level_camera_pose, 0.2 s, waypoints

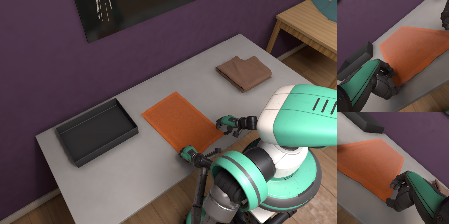R 306 1231 784, -14 99 4, -70 -13 70, 32, tips 15 23 124, 21 70 126, 4 71 125, -13 71 121, -27 73 109. L 115 1232 613, 0 99 12, 54 10 -84, 32, tips 15 -24 124, 21 -70 125, 4 -71 125, -13 -71 122, -28 -73 109. Base. Camera 1279, 0 80 60, 100 0 0
R576808446486599504430487570032t500500500i500500500m500500500r500500500l500500500 L529808403500599512554510416032t500500500i500500500m500500500r500500500l500500500 B500500500

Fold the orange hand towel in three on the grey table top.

R577810446490599503432491572032 L528811404499600509558508419031
